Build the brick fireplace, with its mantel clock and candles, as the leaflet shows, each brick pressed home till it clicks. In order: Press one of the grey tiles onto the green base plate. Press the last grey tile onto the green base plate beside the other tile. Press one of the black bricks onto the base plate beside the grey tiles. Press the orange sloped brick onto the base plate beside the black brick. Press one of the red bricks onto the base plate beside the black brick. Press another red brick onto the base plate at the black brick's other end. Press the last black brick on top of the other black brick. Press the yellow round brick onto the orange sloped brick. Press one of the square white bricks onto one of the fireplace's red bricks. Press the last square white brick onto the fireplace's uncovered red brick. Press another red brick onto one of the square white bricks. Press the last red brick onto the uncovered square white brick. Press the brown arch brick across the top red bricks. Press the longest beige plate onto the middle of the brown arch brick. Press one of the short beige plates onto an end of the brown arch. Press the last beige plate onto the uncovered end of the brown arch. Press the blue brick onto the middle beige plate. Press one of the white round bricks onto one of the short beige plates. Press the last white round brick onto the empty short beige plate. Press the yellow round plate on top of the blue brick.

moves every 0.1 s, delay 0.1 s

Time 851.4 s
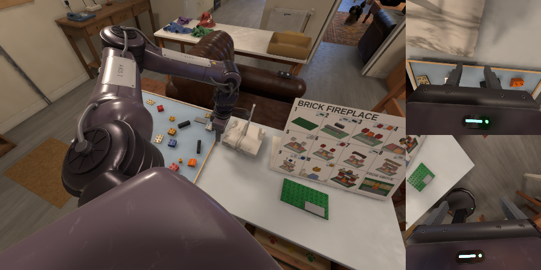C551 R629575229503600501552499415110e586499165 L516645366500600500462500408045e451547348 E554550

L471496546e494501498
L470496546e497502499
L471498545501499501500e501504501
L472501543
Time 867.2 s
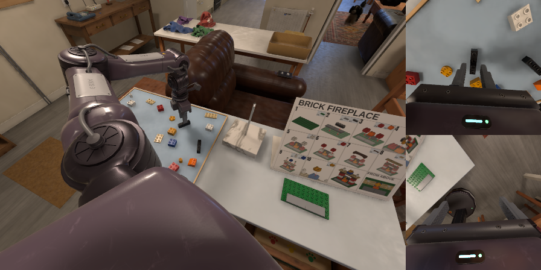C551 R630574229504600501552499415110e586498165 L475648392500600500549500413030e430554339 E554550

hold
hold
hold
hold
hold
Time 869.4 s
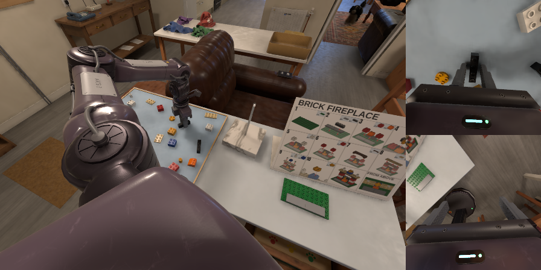C551 R630574229503600501552499415110e586498165 L475656392500600500549500413029e432554340 E554550

hold
hold
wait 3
L504488494500502500500
L510477488500504499500
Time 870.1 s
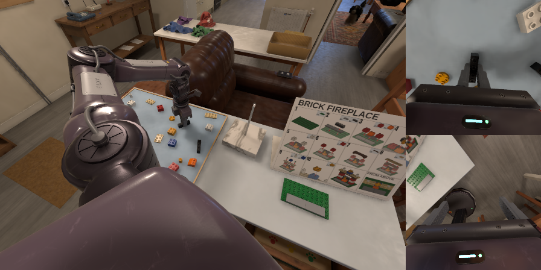C551 R629574229503600501552499415110e586498165 L475656392500600500549500413014e432554340 E554550

L522477478501507499500
L532484469500509500500
L537491464500509501500
L539496463500509500500
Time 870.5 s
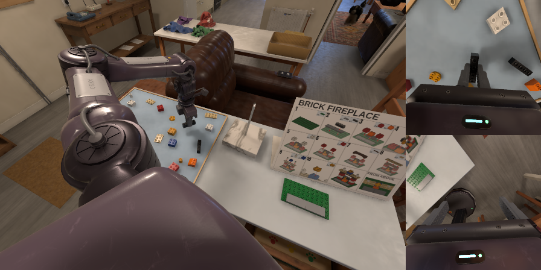C551 R630574229504600501552499415110e586498165 L484648383500600500541500409014e430554339 E554550

L538499463500509500500
L537499463499509500500
L537499462499509500500
L538499462500510500500e528497513
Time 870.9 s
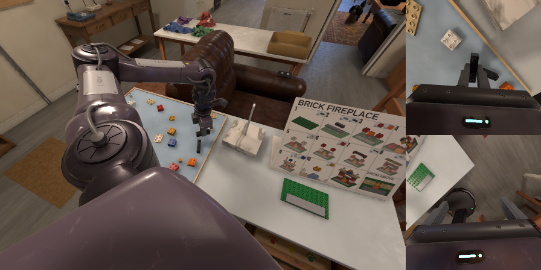C551 R629574230503600501552499415110e585498166 L501647367500600500528500404014e436554342 E554550

L539498463500510499500e532495513
L539498464500509499500
L540499465500509500500
L541499466500509500500
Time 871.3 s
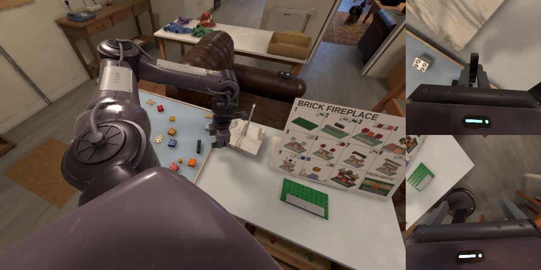C551 R629575230503600501552499415110e586498165 L518647352500600500513500401014e449553348 E554550

L542499468500509500500e548498507
L543499470500509500500
L545498473500510500500
L546499474499510499500
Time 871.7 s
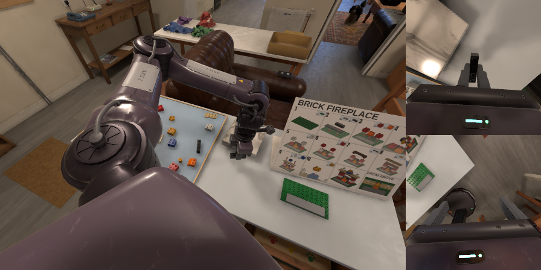C551 R629574229503600501552499415110e585498165 L537647338500600501499501400014e469552351 E554550

L546499475500509499500
L546498475500509500500e553498487
L545499475500509500500e553491482
L546499476500509499500e550490479
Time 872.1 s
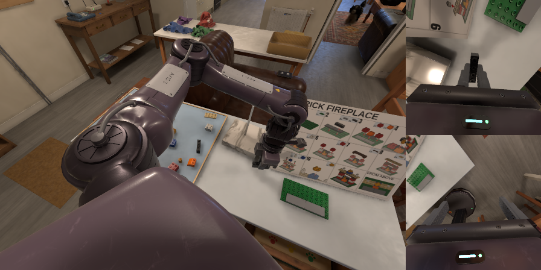C551 R629574229503600501552499415110e585498165 L558646327499600500485500401014e492553347 E554550

L546498476500509499500
L546498476500510499500
L545500476500510499500
L543501477500509499500
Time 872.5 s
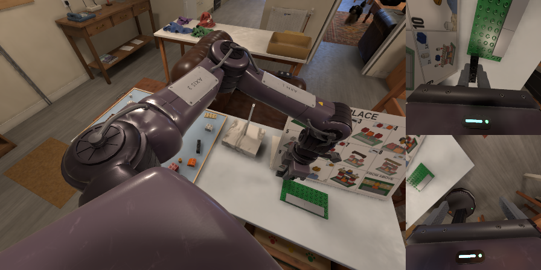C550 R629575229503600501552499415110e585498165 L579647317500600500471500404014e513551337 E554550

L536504481500507500500
L527507486501505500500
L514508492501504499500
L504507497
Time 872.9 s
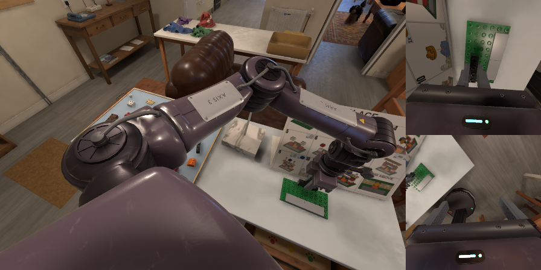C550 R629575229503600501552499415110e584498166 L595649309499600500460500408014e527553323 E554550

L500504500
hold
hold
hold
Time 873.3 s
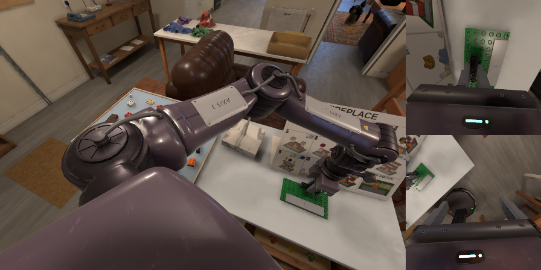C550 R629575229503600501552499415110e585498165 L597651308500600500458500409014e529555321 E554550

hold
hold
L497499501
L496499502
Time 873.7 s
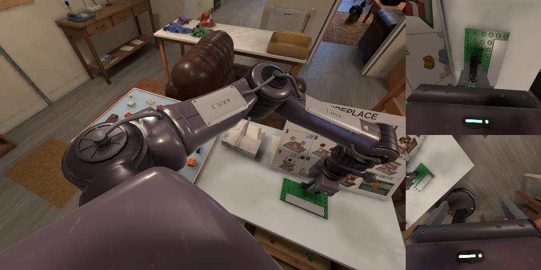C550 R629575229503600501552499415110e584498165 L597651308500600500458500409014e529555322 E554550

hold
hold
hold
L498504500
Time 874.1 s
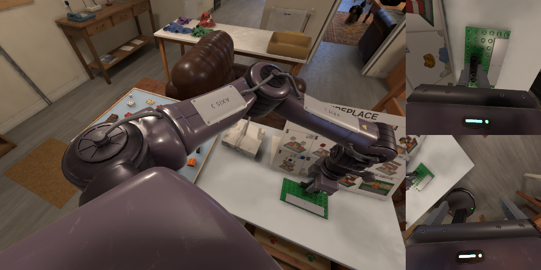C550 R629575229503600501552499415110e585498165 L596651308500600500459500409014e528555322 E554550

L497508501
L497508501
L498506500
L498504500
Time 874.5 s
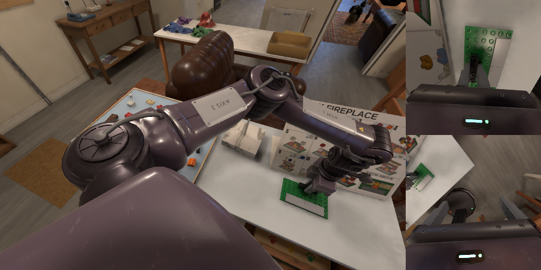C550 R629575229503600501552499415110e585498165 L596654308500600500459500409014e528556322 E554550

L498503500
L498502500
L499503500
L499506501
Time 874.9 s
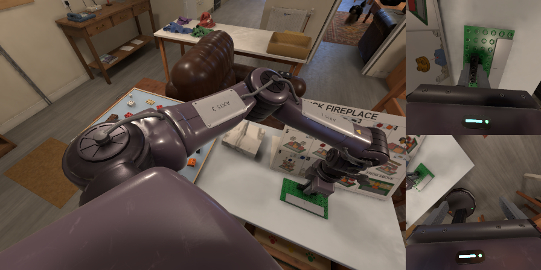C550 R629575229503600501552499415110e585498165 L596655308500600500458500409014e529557322 E554550

L498509500
L498509500e504503495
hold
hold
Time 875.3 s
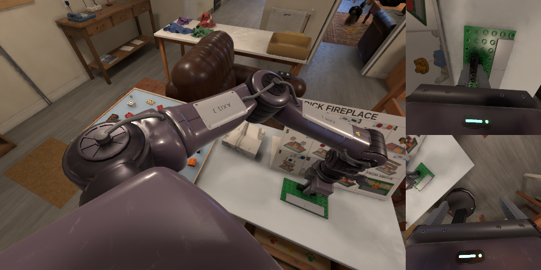C550 R629575230503600501552499415110e585498166 L597657309500600501459501409014e530558321 E554550

L498504500
L498501500500500500510
L498500500500500500508
hold
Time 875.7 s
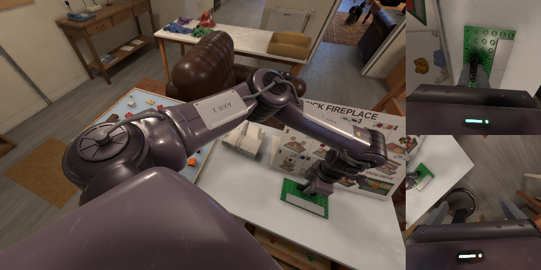C550 R629575230503600501552499415110e585498166 L597656308500600500459501409014e529557321 E554550

hold
hold
hold
hold
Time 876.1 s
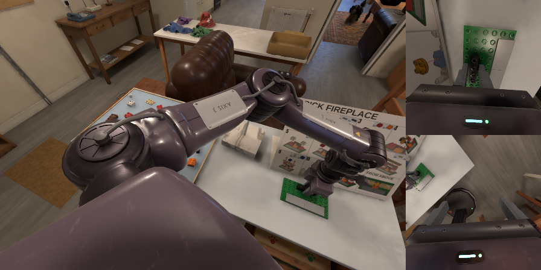C550 R629575229503600501552499415110e584498165 L596657308500600500459500409022e529557321 E554550

hold
hold
hold
L497487500499501500500
L495477501499504500524
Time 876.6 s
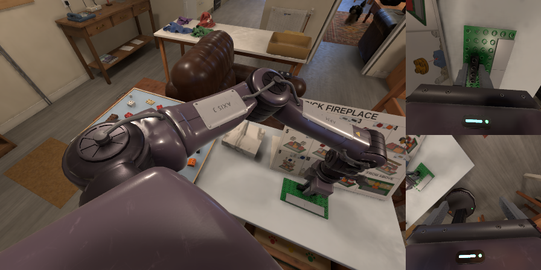C550 R629575229503600501552499415110e584498165 L596656308500600500458500409022e529557321 E554550

L488478503500510500500
L480484505500516500500
L476490507500518500500
L475494507500519500500
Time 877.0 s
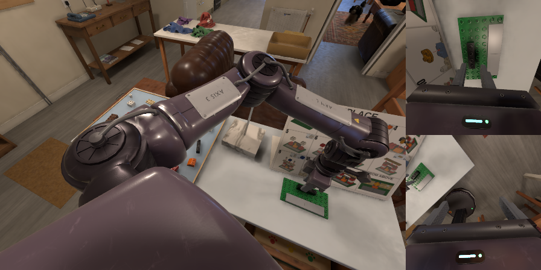C550 R629575229503600501552499415110e585498166 L590648310500600500443500418036e524551327 E554550

L474496506500519500500
L474497506500519500500e484489513
L474498507500519500500
L474499507500519500500
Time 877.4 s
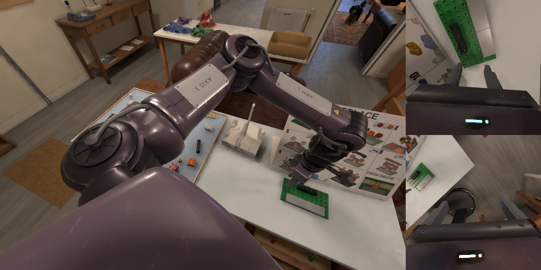C550 R629574229503600501552499415110e585498165 L580646312501600500421500438046e516546334 E554550

L474499507500519501500
L474499507500519501500
L474499507500518500500
L474500506500518500500
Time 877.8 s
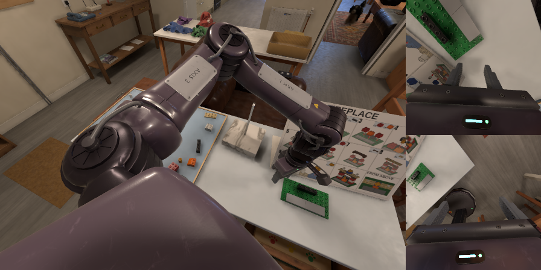C550 R629574229503600501552499415110e585498165 L569646315500600500407500464046e508543339 E554550

L474499507500519500500
L474499507500519500500
L474499507500519500500
L475499506500519500500e484492505
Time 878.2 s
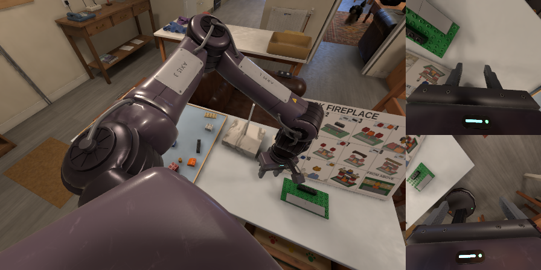C550 R629574229503600501552499415110e585498165 L558646318500600500400500492046e499540344 E554550

L475499506500518500500
L475499506500518500500
L474500507500519500500e476506508
L474500507500519500500e474508508
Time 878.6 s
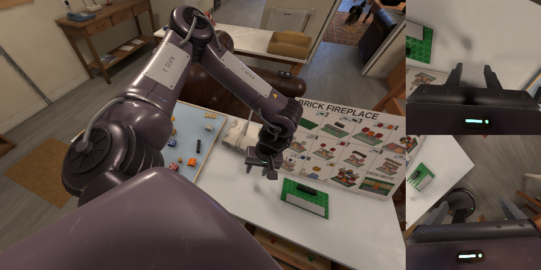C550 R629574229503600501552499415110e585498166 L547646321500600500402500521046e490538346 E554550

L474499506500519501500e476506506
L474499506500519501500e473508506
L474499506500519500500
L475499506500519500500e473507503
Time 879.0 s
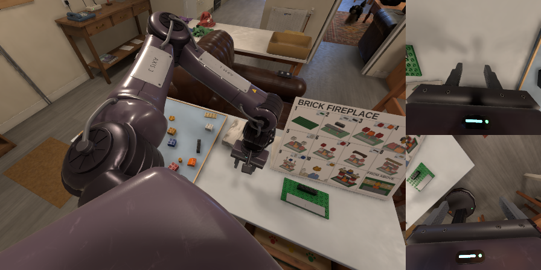C551 R629574229503600501552499415110e585498165 L536645324500600500412500548046e477541349 E554550

L475499507500518500500e472510502
L474500507500518500500
L474499506500519500500
L475499506500519500500
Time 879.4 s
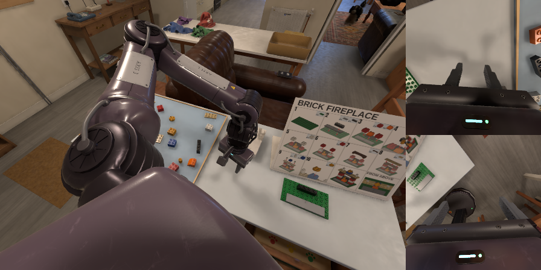C551 R629575229503600501552499415110e585498165 L525646327500600500430500571046e464545350 E554550

L475499506500519500500
L475500506500519500500
L475499506501519500500
L475499506501519500500e471512492
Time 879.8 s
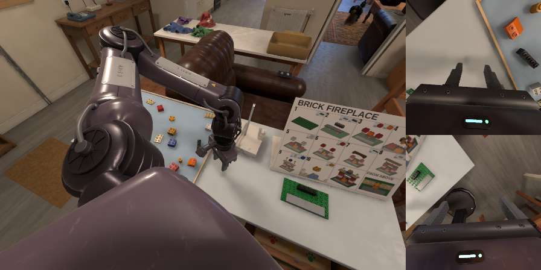C551 R629575230503600501552499415110e585498165 L514645330501600500453501588046e450547348 E554550

L475499506500519500500
L474499506500519501500
L475500506500519501500
L475500505500519500500
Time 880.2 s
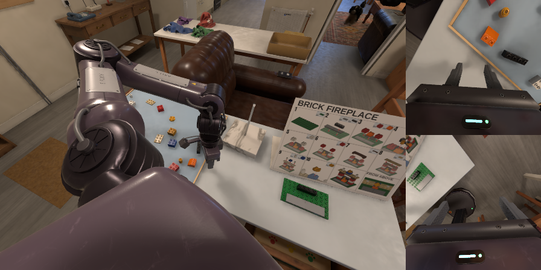C551 R629575230503600501552499415110e586498165 L503646333500600500481500598046e436552343 E554550

L475500505500519500500
L475501506500518500500
L476504506500518500500
L478507505500518500500
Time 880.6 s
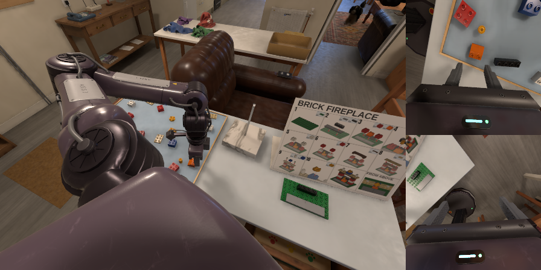C550 R629575230503600501552499415110e586498166 L493646336500600500509500600046e424556335 E554550

L485508503501513500500e491498493
L493507501501507500500
L498504499
L500500500500501500500
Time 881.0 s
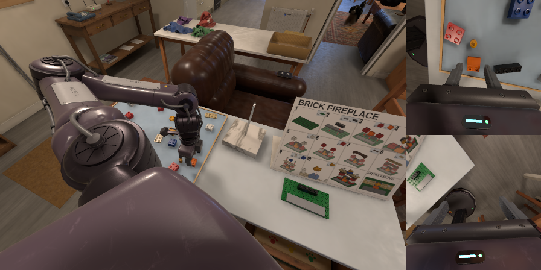C550 R630574230503600501552499415110e586498166 L487649337500600500526500597046e418555330 E554550

hold
hold
hold
hold
L501500498
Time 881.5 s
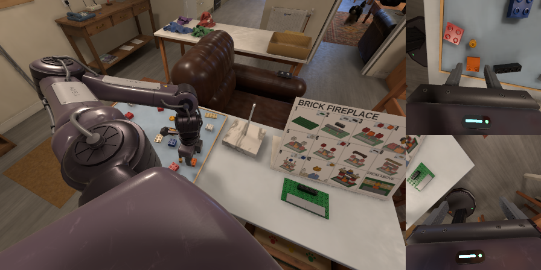C550 R630574230503600501552499415110e586498166 L487649337500600500526500597046e418555330 E554550

L502500498
hold
hold
hold
L499504499
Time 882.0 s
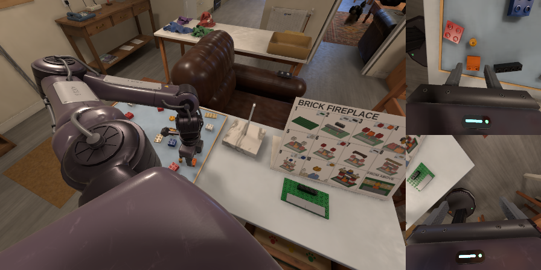C551 R630574230503600501552499415110e586498166 L488649337500600500526500597046e419555331 E554550

L498510499500499500500
L498512499
L499512499
L500509499
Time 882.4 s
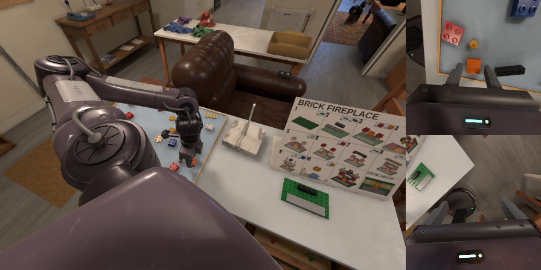C550 R630574230503600501552499415110e586498166 L487653337500600500525500597046e420555331 E554550

L500506499
hold
hold
L499499498500500500460
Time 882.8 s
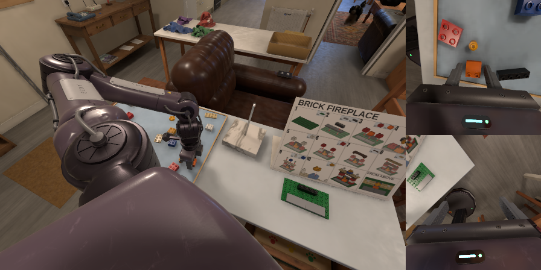C551 R630574230503600501552499415110e586498166 L487656337500600500525500597046e421555332 E554550

L500499499500500500460
L500499499500500500460
hold
L499500499500500500469
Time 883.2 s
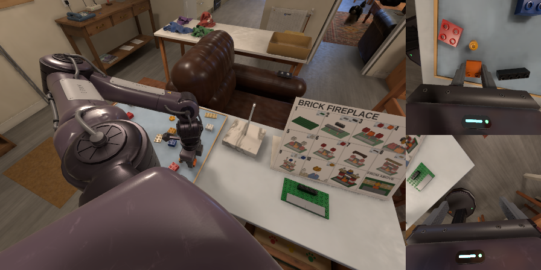C550 R630574230503600501552499415110e586498166 L488656337500600500525500597031e421555332 E554550

hold
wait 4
L504487497500497500500
L511476495500493500500
L525476491501488500500
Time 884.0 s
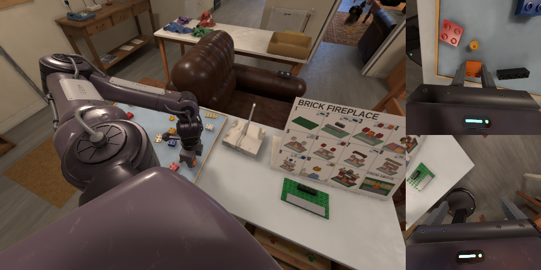C551 R630574230503600501552499415110e586498166 L488654336500600499524501597030e421555332 E554550

L539482486500484500500
L548489484500482500500
L550495483500482500500
Re501500502 L550498482500482500500e563492524
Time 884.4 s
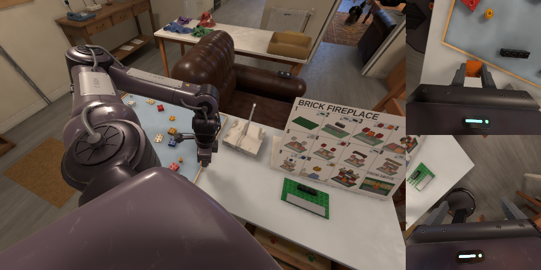C550 R630574230504600501552499415110e586498166 L504646332500600500501500600030e435554342 E554550

L549498482500481500500
L548497483500481499500
L548498482500482499500
L549498483500482499500
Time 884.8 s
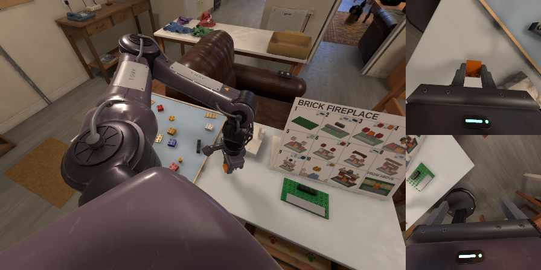C551 R629574230503600501552499415110e585498165 L525646324500600500474500596030e462551350 E554550

L549498482500482500500e558497495
L549498482500482500500e558491490
L549498483500482499500e553495486
L548498483500482499500e549498483
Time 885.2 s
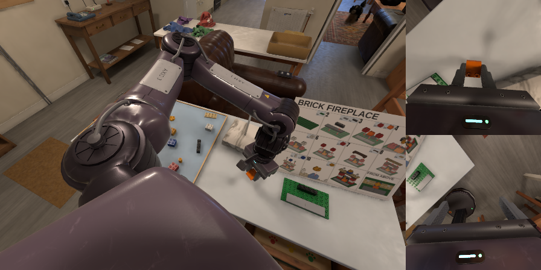C551 R629574229503600501552499415110e585498165 L548645317500600500448500586030e487550349 E554550

L548498483500482500500e550495478
L548498484501482500500e548496475
L549498484501482499500e545496471
L548499483500482499500e542496468
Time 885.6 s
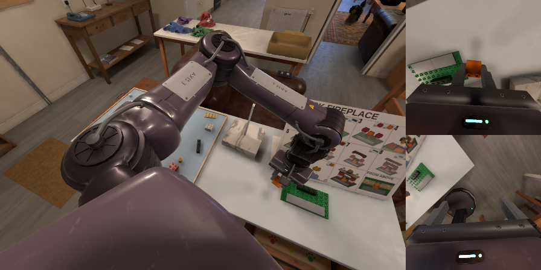C550 R629575229503600501552499415110e585498165 L569645310499600500427499568030e508548340 E554550

L545500485500483499500
L538503487500486499500
L527507490500489499500
L515508495500493499500
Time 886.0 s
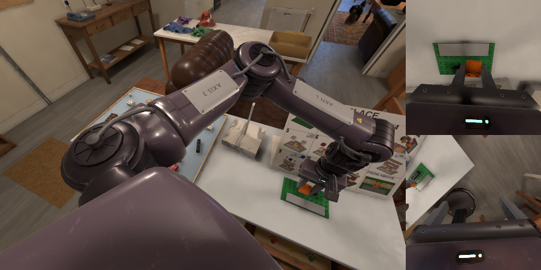C550 R629574229503600501552499415110e584498166 L589645304500600500412500547030e524548327 E554550

L504507499
L499504501
L499501501500500500500
hold
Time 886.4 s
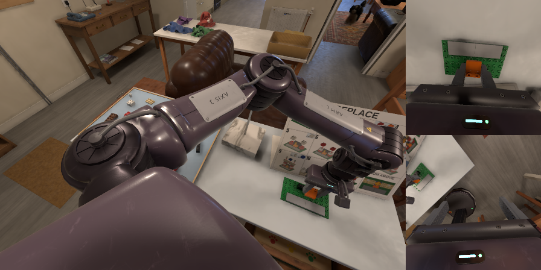C550 R629574230503600501552499415110e584498166 L594648302500600500409500542030e527551323 E554550

L498499499
hold
L498500500
L498506501
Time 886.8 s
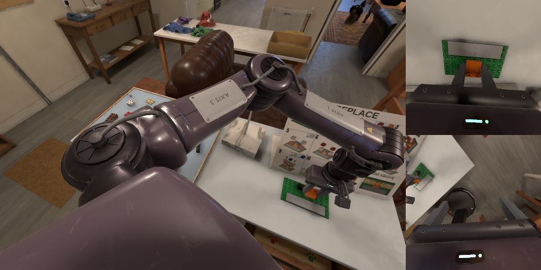C550 R629574229503600501552499415110e584498166 L594648302500600500409500542030e528551323 E554550

L497513501
L497513500
L498509501
L499506501
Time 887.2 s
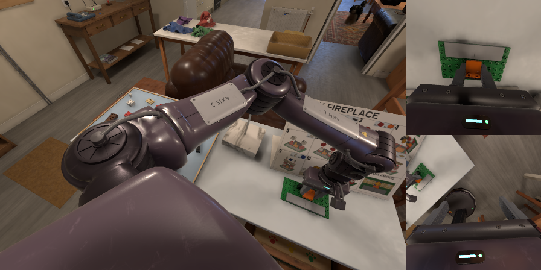C550 R629574229503600501552499415110e584498166 L594652302500600500409500542030e528553322 E554550

L499504500
L498503500501500500500
L498504500
L498507500
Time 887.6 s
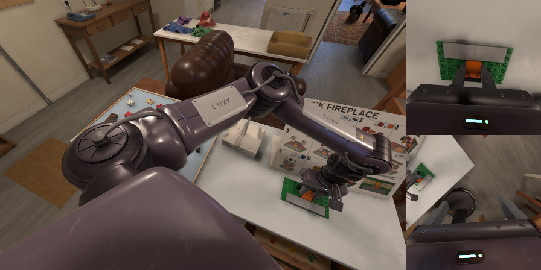C550 R629574229503600501552499415110e584498166 L594655303500600500409500542030e529555322 E554550

L498509500
L498509500
hold
hold
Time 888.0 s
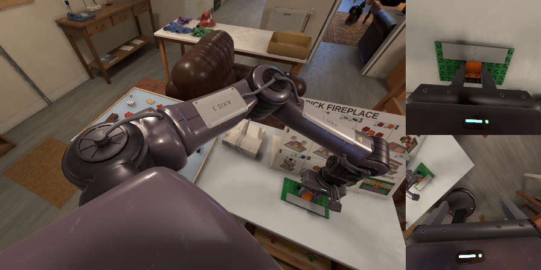C550 R629574230503600501552499415110e585498166 L594656303500600501409500541030e530556322 E554550

L498504500
L498501500500500500510
L498500500500500500507
hold
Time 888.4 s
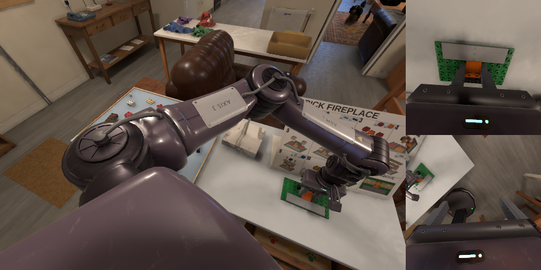C550 R629574230503600501552499415110e585498166 L594656303500600500409500541030e529556322 E554550

hold
hold
hold
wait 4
L497499502
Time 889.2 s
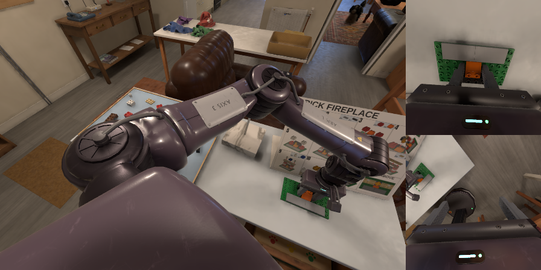C550 R629574229503600501552499415110e584498166 L594656303500600500409500542037e529556322 E554550

hold
hold
hold
L497486500500499500500
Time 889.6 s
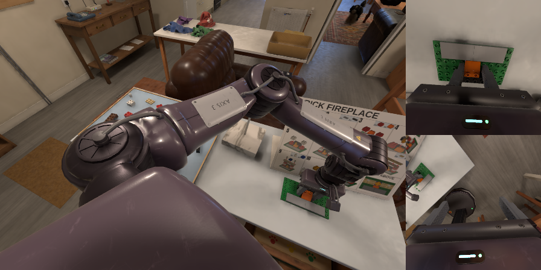C550 R629574229503600501552499415110e584498166 L593656303500600500409500541037e528556322 E554550

L493474503500498500509
L478474511500495500500
L462482520499492500500
L454490525499490500500e462491535
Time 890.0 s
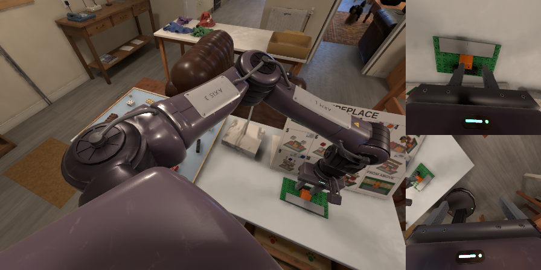C550 R629574230503600501552499415110e584498166 L587647306500600501407500536037e523551328 E554550

L452496526500490500500
L452499525500490500500
L452499525500490500500
L453499525500490501500
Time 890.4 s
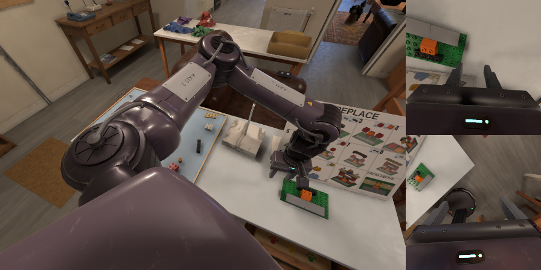C551 R629574229503600501552499415110e585498165 L567646317501600500402501521046e505549341 E554550

L452499525500490501500
L452499525500490500500e453497513
L453499525500490500500
L453500525500490500500
